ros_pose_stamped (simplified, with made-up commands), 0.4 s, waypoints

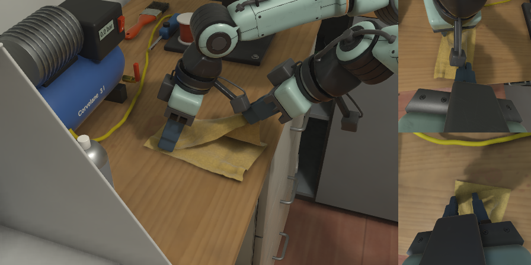R 551 -154 19, 36 4 -93, -3 -100 -5, 33. L 404 -149 88, 64 -30 -71, -42 -91 0, 2. Camera 404 461 541, 12 -77 -63, -99 -13 -2
right_pose: {position: {x: 0.5511, y: -0.1540, z: 0.0191}, orientation: {x: -0.983, y: 0.017, z: -0.181, w: 0.022}}
right_gripper: {position: 0.0328}
left_pose: {position: {x: 0.4038, y: -0.1488, z: 0.0879}, orientation: {x: 0.903, y: -0.197, z: 0.373, w: 0.083}}
left_gripper: {position: 0.0020}

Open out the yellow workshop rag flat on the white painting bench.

right_pose: {position: {x: 0.5521, y: -0.1582, z: 0.0254}, orientation: {x: -0.981, y: 0.004, z: -0.191, w: 0.025}}
right_gripper: {position: 0.0268}
left_pose: {position: {x: 0.4057, y: -0.1445, z: 0.0879}, orientation: {x: 0.904, y: -0.193, z: 0.373, w: 0.080}}
left_gripper: {position: 0.0036}
